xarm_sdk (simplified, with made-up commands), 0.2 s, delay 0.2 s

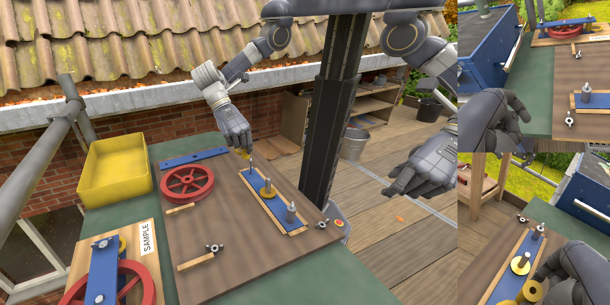R 489 -49 938, -22 10 -97, 41 91 0, 9, tips 15 30 124, 15 64 125, 7 45 62, -10 43 55, -22 41 51. L 454 303 953, -2 -43 -90, -100 2 1, 36, tips 15 -12 112, 15 -82 113, 6 -44 74, -10 -40 66, -21 -39 60. Base. Camera 929 291 1266, -62 -58 -52, -66 75 -5
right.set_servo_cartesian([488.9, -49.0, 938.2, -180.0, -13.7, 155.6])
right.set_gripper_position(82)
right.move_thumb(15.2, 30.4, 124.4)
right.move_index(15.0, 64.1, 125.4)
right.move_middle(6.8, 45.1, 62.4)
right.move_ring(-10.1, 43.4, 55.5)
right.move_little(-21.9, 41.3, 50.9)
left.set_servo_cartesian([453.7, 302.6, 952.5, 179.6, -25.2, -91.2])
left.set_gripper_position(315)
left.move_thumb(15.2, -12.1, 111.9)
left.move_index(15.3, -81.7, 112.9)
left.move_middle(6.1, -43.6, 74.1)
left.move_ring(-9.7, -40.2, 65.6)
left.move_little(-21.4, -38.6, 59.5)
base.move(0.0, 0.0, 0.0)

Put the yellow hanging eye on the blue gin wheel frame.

right.set_servo_cartesian([463.2, -49.1, 931.4, -179.8, -14.1, 165.9])
right.set_gripper_position(0)
right.move_thumb(17.0, 47.4, 119.3)
right.move_index(17.7, 47.5, 120.2)
right.move_middle(6.8, 45.1, 62.3)
right.move_ring(-10.3, 43.7, 55.2)
right.move_little(-21.4, 41.3, 50.9)
left.set_servo_cartesian([453.5, 302.7, 952.5, 179.6, -25.1, -91.1])
left.set_gripper_position(317)
left.move_thumb(14.5, -12.3, 112.1)
left.move_index(14.6, -81.4, 112.9)
left.move_middle(6.1, -43.6, 74.0)
left.move_ring(-9.7, -40.2, 65.4)
left.move_little(-20.6, -38.8, 60.0)
base.move(-0.1, 0.0, 0.0)
